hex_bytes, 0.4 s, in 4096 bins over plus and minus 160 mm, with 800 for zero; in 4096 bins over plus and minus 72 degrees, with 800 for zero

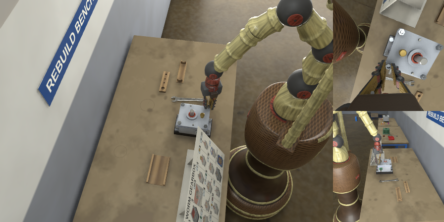R 168 1306 850, -1 100 0, -98 -1 -21, 16. Base. Camera 1465, -3 85 53, 100 4 0

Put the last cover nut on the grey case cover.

8028058457FA808DB9FF6800800800
